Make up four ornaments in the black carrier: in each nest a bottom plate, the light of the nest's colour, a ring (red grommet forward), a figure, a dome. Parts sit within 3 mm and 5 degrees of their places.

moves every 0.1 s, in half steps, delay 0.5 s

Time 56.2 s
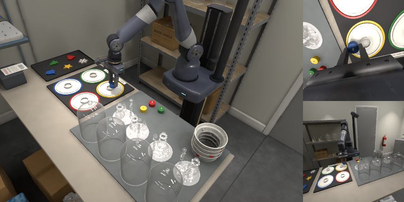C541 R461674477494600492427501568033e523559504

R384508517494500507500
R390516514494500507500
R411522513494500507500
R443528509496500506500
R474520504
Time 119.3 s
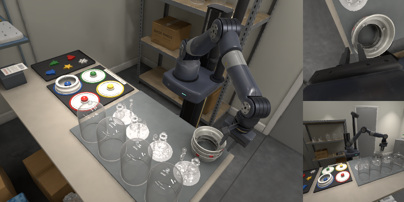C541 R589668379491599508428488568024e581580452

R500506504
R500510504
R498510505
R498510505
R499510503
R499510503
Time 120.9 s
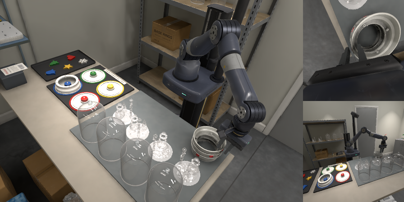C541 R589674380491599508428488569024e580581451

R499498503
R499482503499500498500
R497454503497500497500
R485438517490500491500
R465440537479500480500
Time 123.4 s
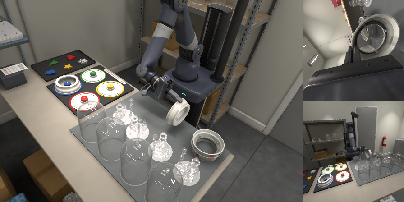C541 R546650421572515432489599510003e530562485

R500518504493500494500
R496504506499500498511
R493496509503498503500
R490498512508498510520
R487502516515500516500
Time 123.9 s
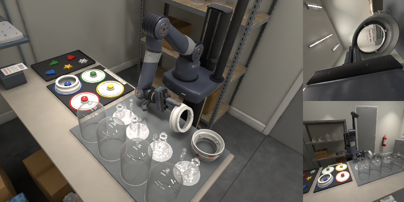C541 R546656422570475433518597483003e513586469

R487506516521502520512
R489512515522500524500
R489516515525500525511
R486520514525500527500
R488522513525500527510
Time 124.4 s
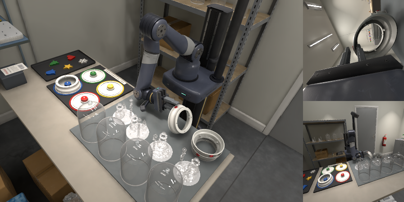C541 R544658424571478433516598485024e511588470

R489526511525500527500
R491530510525500527508
R491534510526500529500
R491538510526500529500
R491540510525500527500
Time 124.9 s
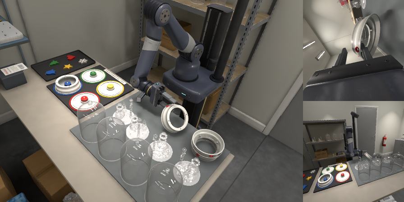C541 R540662427572510431493600507048e514576480

R493540509527500526500
R493536509527500526500
R493532509525500527500
R493528509523500527500
R495526508523500526500
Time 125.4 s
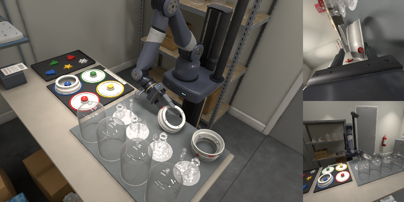C541 R538672430565544438468590530060e521568484

R493520509524500523500
R487512511524500523500
R484506515522500524500
R483506517522500524500
R483506517519500521500
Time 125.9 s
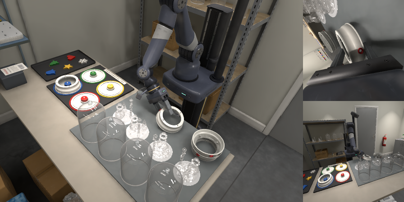C541 R536681432551571452448570549060e529563484

R483506517515500516500
R483502517511500511500
R485500517
R487492516
R488480513
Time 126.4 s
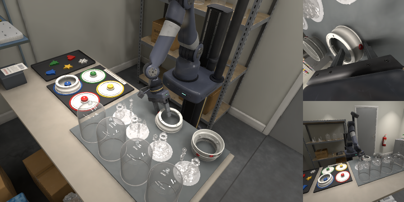C541 R532685435533589469435545561060e538559485

R493478509
hold
hold
hold
hold
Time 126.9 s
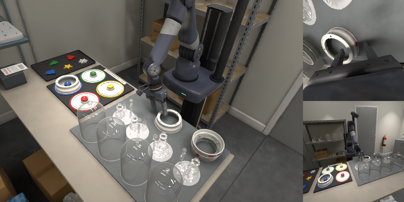C541 R528684439527593474433537564060e539558487

hold
R502500499
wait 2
R501496502
R501478502507498506500
R504460499511494513500
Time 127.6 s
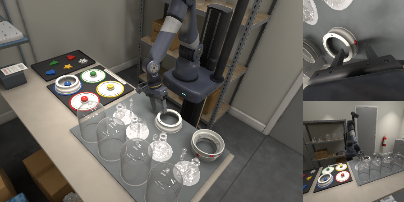C541 R527682440527593474433537564060e540556489

R516456485515492518500
R528468472519492521500
R540492459520490524500
R547512454521490526500
R538522464516492520500
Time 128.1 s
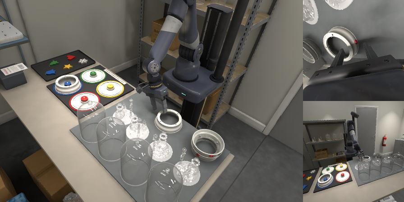C541 R528681440526594476432535564060e542555490

R524524478512494515500
R508514493
R502504499
hold
hold
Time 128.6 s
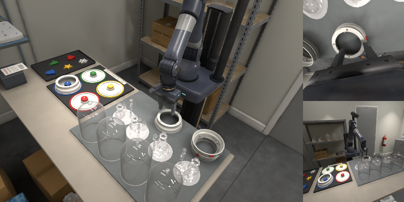C541 R537676430505600496421506561060e554555484

hold
R499502503
R497506503
R498510505
R500510504
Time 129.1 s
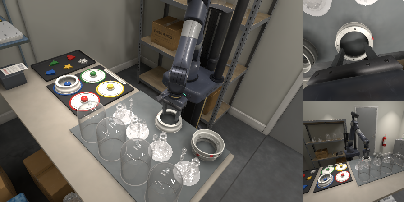C541 R539679428500600500420500560060e555556481

R499510503
R499510503
R499510503
R499510503
R499510503
R501508502500500500520
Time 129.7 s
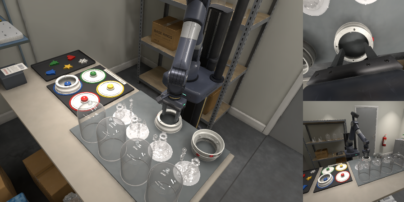C541 R539681429500600500420500560060e555557480

hold
hold
R498498501
hold
hold
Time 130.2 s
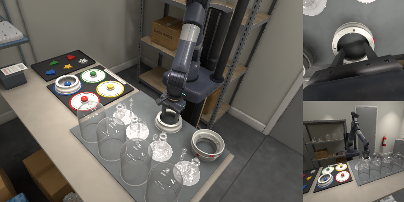C541 R539684429500600500420500560060e554558478

hold
hold
hold
hold
hold
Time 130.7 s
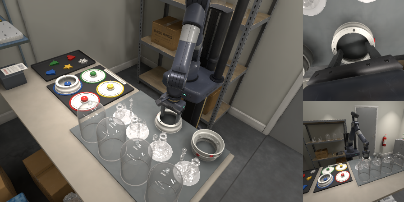C541 R539685429500600500420500560072e554559477

hold
R501488502
R499476503
R491458510500510500500
R477442519500520500500
R451438540500530500500
R425446561500536500500
R411462575500540500500
R404476580500542500500
R401488583501542502500
